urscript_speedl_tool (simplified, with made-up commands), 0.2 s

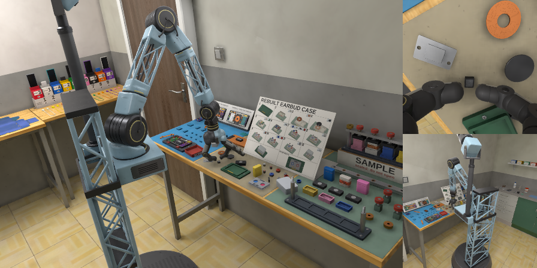R -10 829 1516, 6 100 1, 98 -6 17, 14, tips 0 -20 158, 30 122 159, 0 17 160, -30 125 157. Camera 851, -5 41 91, 99 12 0

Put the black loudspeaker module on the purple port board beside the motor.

speedl(in_tool([-0.001, -0.003, 0.035, 0.00, 0.00, 0.02]), a=5)
rq_move(231)
set_thumb([0.000, 0.000, 0.000])
set_index([0.000, 0.000, 0.000])
set_middle([0.000, 0.000, 0.000])
set_ring([0.000, 0.000, 0.000])
